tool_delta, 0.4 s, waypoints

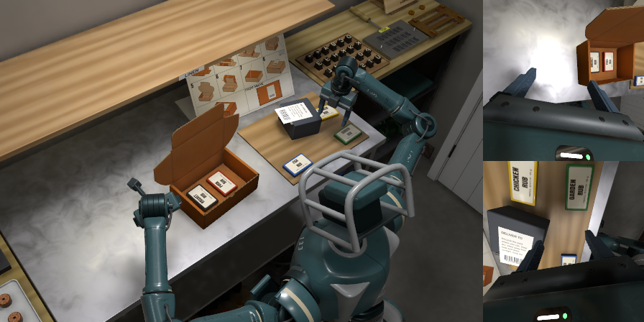R 394 1250 1302, -1 100 -1, 83 1 -56, 80. L -144 1206 847, -4 85 52, 85 -25 46, 100. Base. Camera 1377, 5 75 65, 100 -7 0

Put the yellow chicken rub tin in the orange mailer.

R576467528500501536500 L500500500 B500500500
